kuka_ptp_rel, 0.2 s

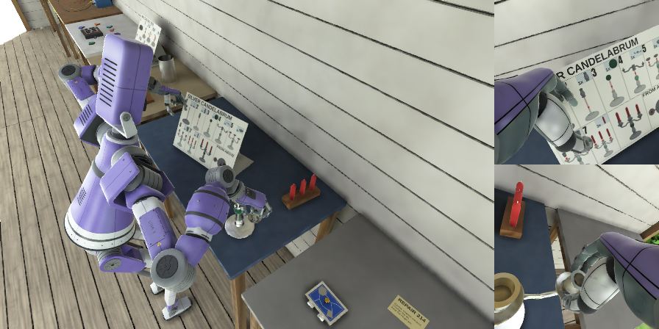R joints 147 104 -107 141 61 -93 69, 349 -402 200, -1 0 -100, 81 -59 0, 42, tips 15 19 124, 24 75 125, 6 76 125, -10 41 60. L joints 64 108 -29 139 91 -49 57, 381 265 252, 4 -34 -94, -100 -9 -1, 37, tips 15 -11 124, 15 -82 125, 6 -44 74, -10 -40 66. Torso joints 446. Base. Camera -16 -898 1035, 40 59 -70, 82 -57 -1

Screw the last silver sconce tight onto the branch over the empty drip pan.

R: PTP_REL {A1 0.06, A2 5.76, A3 1.79, A4 -5.01, A5 11.09, A6 12.12, A7 -30.71}
R: GRIP(42.9)
R: SET_middle({middle_x -0.3, middle_y -1.1, middle_z 0.1})
R: SET_ring({ring_x 0.0, ring_y -0.1, ring_z 1.8})
L: PTP_REL {A1 -0.32, A2 -0.23, A3 -0.25, A4 -0.08, A5 -0.45, A6 0.11, A7 0.09}
SET_torso({t1 1.5})
